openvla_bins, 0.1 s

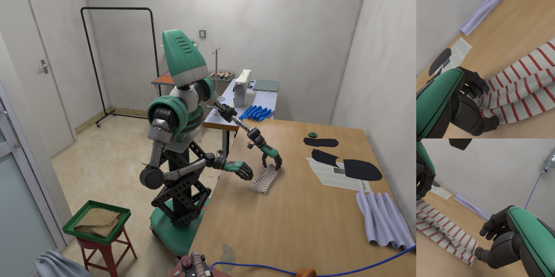R 211 204 1358, 65 74 18, 69 -46 -56, 22, tips 15 28 124, 21 65 126, 4 65 126, -12 66 121, -27 67 109. L 369 167 1506, 12 89 44, -85 -13 51, 49, tips 15 -15 124, 21 -79 125, 4 -79 125, -13 -80 121, -27 -82 110. Base. Camera 1731, -1 -86 -51

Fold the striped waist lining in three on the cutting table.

128 128 128 128 128 128 57 128 128 128 128 128 128 128 128 128 128 128 128 128 128 128 125 127 129 128 129 127 139 128 128 128 128 128 128 128 128 128 128 128 128 128 128 128 128 128 128
